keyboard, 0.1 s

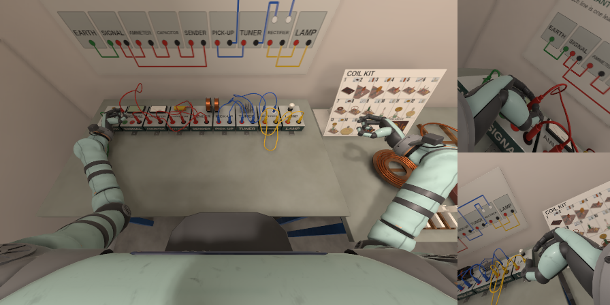R 410 382 324, -85 34 40, 42 0 91, 11, tips 15 23 91, 14 56 91, 5 36 62. L -440 476 479, 70 10 71, 71 0 -70, 0, tips 14 -30 89, 16 -47 91, 5 -38 52. Base. Head 0 55. Camera 578, 0 86 50, 100 0 0

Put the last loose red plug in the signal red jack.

L> d1 f5 w1
